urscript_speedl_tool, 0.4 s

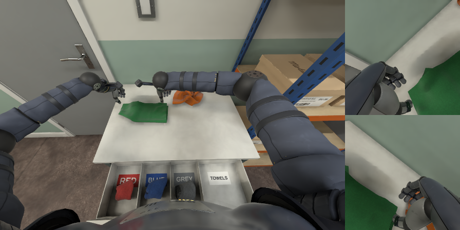R -60 477 500, 0 100 0, 0 0 100, 36, tips 15 21 124, 21 73 125, 4 72 125, -13 73 122, -28 74 109. L -304 477 495, 0 100 0, -10 0 -100, 37, tips 15 -21 124, 21 -73 126, 4 -72 125, -12 -73 121, -27 -75 109. Base. Head -5 52. Camera 1355, 0 79 62, 100 0 0

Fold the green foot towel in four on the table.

speedl(in_tool([0.001, 0.002, 0.008, 0.01, 0.00, 0.00]), a=5) # right
rq_move(158) # right
set_thumb([0.000, 0.000, 0.000]) # right
set_index([0.000, 0.000, 0.000]) # right
set_middle([0.000, 0.000, 0.000]) # right
set_ring([0.000, 0.000, 0.000]) # right
set_little([0.000, 0.000, 0.000]) # right
speedl(in_tool([-0.001, -0.002, 0.008, -0.01, 0.00, -0.04]), a=5) # left
rq_move(157) # left
set_thumb([0.000, 0.000, 0.000]) # left
set_index([0.000, 0.000, 0.000]) # left
set_middle([0.000, 0.000, 0.000]) # left
set_ring([0.000, 0.000, 0.000]) # left
set_little([0.000, 0.000, 0.000]) # left
set_base([0.000, 0.000, 0.000])
set_head([0.00, 0.00])
